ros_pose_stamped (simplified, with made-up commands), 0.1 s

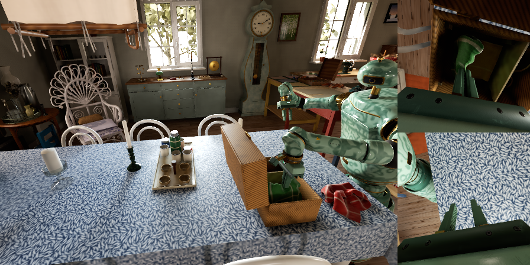R 469 -211 178, -12 44 -89, 96 27 0, 31. L 623 429 144, 1 0 -100, 27 -96 0, 3. Base. Camera 857 1073 683, 16 -88 -44, -99 -17 -3
right_pose: {position: {x: 0.4695, y: -0.2109, z: 0.1784}, orientation: {x: -0.587, y: -0.775, z: -0.144, w: 0.186}}
right_gripper: {position: 0.0309}
left_pose: {position: {x: 0.6230, y: 0.4291, z: 0.1437}, orientation: {x: 0.990, y: 0.139, z: 0.005, w: 0.002}}
left_gripper: {position: 0.0026}
base: {forward: 0.0000, left: 0.0000, turn_left: 0.000}

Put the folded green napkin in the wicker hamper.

right_pose: {position: {x: 0.4695, y: -0.2108, z: 0.1783}, orientation: {x: -0.587, y: -0.775, z: -0.144, w: 0.186}}
left_pose: {position: {x: 0.6258, y: 0.4184, z: 0.1289}, orientation: {x: 0.990, y: 0.138, z: 0.006, w: 0.002}}
left_gripper: {position: 0.0000}
